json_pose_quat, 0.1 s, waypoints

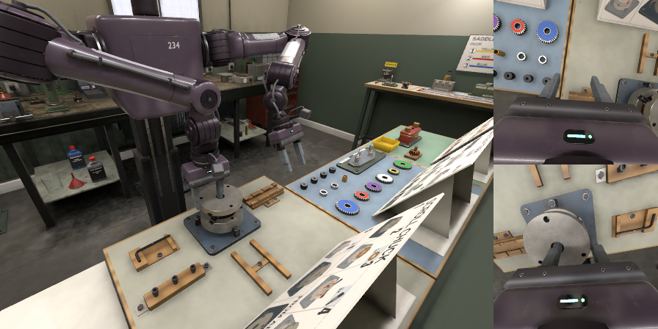R 397 -33 966, 0 0 -100, -12 -99 0, 55. L 452 255 1002, 47 3 -88, 7 -100 0, 60. Base. Camera 859 -283 1375, -67 55 -49, 63 77 1
{"right": {"position": [0.397, -0.033, 0.966], "rotation": [0.002, 0.998, -0.062, 0.000], "gripper": 0.055}, "left": {"position": [0.452, 0.255, 1.002], "rotation": [0.010, -0.970, -0.033, -0.241], "gripper": 0.060}, "base": [0.000, 0.000, 0.000]}

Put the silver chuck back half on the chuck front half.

{"right": {"position": [0.397, -0.032, 0.969], "rotation": [0.003, 0.998, -0.061, 0.000], "gripper": 0.045}, "left": {"position": [0.452, 0.256, 1.002], "rotation": [0.010, -0.970, -0.028, -0.240]}, "base": [-0.001, 0.000, 0.000]}
